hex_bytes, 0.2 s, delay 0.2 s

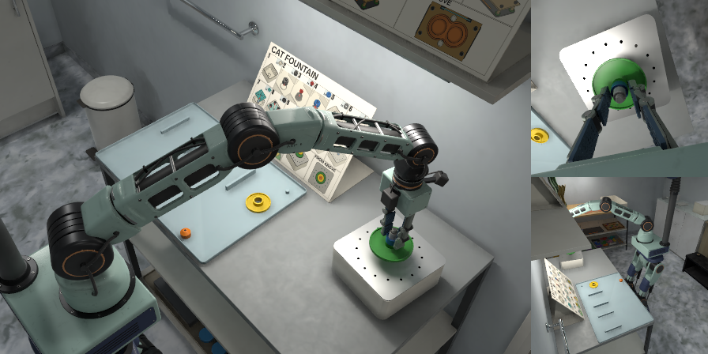R 291 1041 817, 0 100 0, 50 0 -87, 35. Base. Camera 1205, -1 72 69, 100 1 0

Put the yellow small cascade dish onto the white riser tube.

7FE7FF784800800800B60800800800
